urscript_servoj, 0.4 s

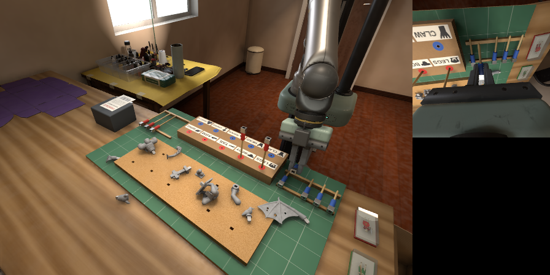R joints 4 35 18 91 -13 39 21, 654 111 80, 27 9 -96, 3 99 10, 11. Torso joints 448. Base. Camera 1122 138 491, -66 -44 -61, -56 83 0
servoj([0.0646, 0.6195, 0.3209, 1.5907, -0.2247, 0.6765, 0.3714])
rq_move(231)
set_torso([0.448])
set_base([0.000, 0.000, 0.0000])

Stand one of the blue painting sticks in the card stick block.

servoj([0.1692, 0.4819, 0.3625, 1.8666, -0.2119, 0.2457, 0.3106])
rq_move(254)
set_base([0.000, 0.000, -0.0003])
